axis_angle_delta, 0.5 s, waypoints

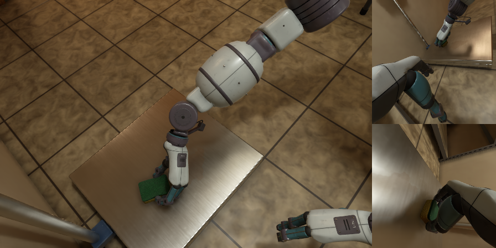R 951 171 110, 62 19 -76, -29 96 1, 56, tips 21 18 154, 30 95 156, 6 94 155. L 555 326 214, 0 0 -100, -100 0 0, 119, tips 21 13 152, 30 -130 154, 6 -130 154. Camera 831 419 917, 4 -51 -86, -100 2 -5

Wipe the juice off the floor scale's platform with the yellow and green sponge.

right position: -0.5 0.0 3.8; gripper: 10.5; thumb: 0.0 -2.2 -0.1; index: 0.0 2.6 -0.1; middle: 0.0 2.6 -0.1
left position: 0.0 0.0 0.0
